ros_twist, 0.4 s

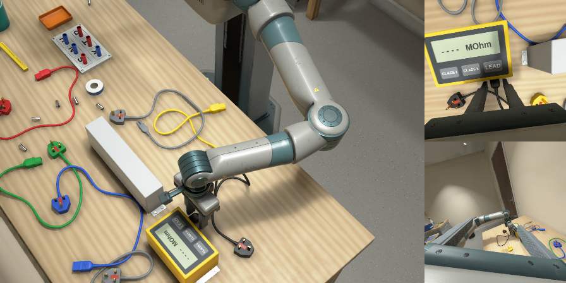R 368 100 1290, 12 98 -16, 88 -18 -44, 128. L 507 573 842, 0 0 -100, 6 -100 0, 43. Camera 853 1089 2156, -33 -44 -83, -81 59 1

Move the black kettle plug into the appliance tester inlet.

right_twist: {linear: {x: 0.002, y: -0.001, z: 0.000}, angular: {x: 0.00, y: 0.00, z: 0.00}}
right_gripper: {position: 0.128}
left_twist: {linear: {x: 0.004, y: -0.001, z: 0.058}, angular: {x: 0.00, y: -0.03, z: 0.00}}
left_gripper: {position: 0.043}
